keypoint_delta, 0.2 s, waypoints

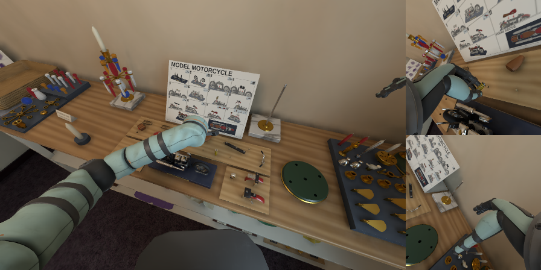R 443 214 253, 0 100 0, -3 0 100, 81, tips 13 -10 103, 18 89 104, 3 90 105. L -60 496 361, 1 100 0, 48 0 -87, 6, tips 13 -30 105, 20 -49 106, 6 -49 105. Base. Head -2 44. Camera 1363, 0 78 62, 100 0 0

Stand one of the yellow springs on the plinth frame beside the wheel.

R500500500 L499476498484499501493499491t502488495i499507498m500506497 B500500500 E500500
